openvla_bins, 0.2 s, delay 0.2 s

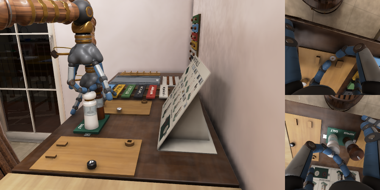R -206 -14 820, 2 96 29, 66 -23 71, 12, tips 0 -16 163, 121 0 174, 0 16 163, -121 0 174. L -242 52 1124, 5 94 35, -80 -17 57, 28, tips 0 28 162, 144 0 160, 0 -19 161, -144 0 160. Base. Camera 390, -1 -95 -30

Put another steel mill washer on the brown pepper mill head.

128 127 128 128 128 128 22 128 127 128 128 128 128 128 130 128 128 128 128 128 128 128 128 128 128 24 128 127 128 125 128 130 128 128 128 131 128 130 128 128 128
